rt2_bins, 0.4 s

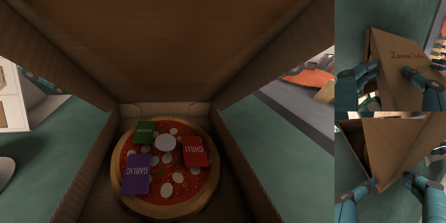R 379 -109 174, 3 56 -83, 32 78 54, 56, tips 0 -37 145, 12 35 146, -12 36 147. L 378 113 170, 3 -56 -83, 16 -81 56, 54, tips 0 36 145, 12 -35 146, -12 -36 147. Base. Head -1 38. Camera 194 -1 234, 79 -1 -62, -1 -100 0

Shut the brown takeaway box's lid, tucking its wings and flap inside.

0 121 132 118 127 131 130 147 128 129 129 128 128 129 128 128 128 121 123 118 128 131 126 146 128 128 128 128 128 128 128 128 128 128 128 128 128 128
